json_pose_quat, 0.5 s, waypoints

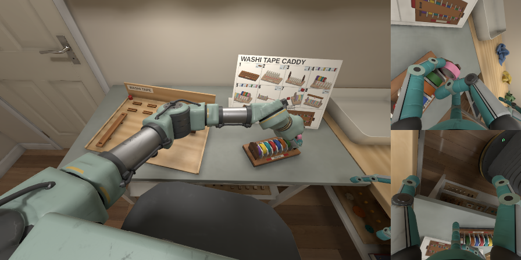R 303 -470 101, 0 0 -100, 0 100 0, 142, tips 0 -82 147, 71 41 147, -71 41 147. L 537 -303 96, 35 -70 -63, 28 -56 78, 44, tips 0 -29 103, 27 -15 148, -26 -14 147. Base. Head 12 50. Camera 101 12 548, 63 13 -76, 20 -98 0
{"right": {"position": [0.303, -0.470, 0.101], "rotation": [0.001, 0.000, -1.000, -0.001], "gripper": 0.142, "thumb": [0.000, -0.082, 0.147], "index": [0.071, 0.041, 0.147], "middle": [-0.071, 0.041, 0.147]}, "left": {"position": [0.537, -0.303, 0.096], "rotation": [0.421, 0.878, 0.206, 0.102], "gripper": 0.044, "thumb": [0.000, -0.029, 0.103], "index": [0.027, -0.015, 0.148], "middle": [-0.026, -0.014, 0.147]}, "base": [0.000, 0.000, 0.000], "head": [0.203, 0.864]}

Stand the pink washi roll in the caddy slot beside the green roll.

{"left": {"position": [0.536, -0.300, 0.070], "rotation": [0.421, 0.878, 0.204, 0.101], "gripper": 0.029, "index": [0.022, -0.015, 0.147], "middle": [-0.020, -0.013, 0.146]}}
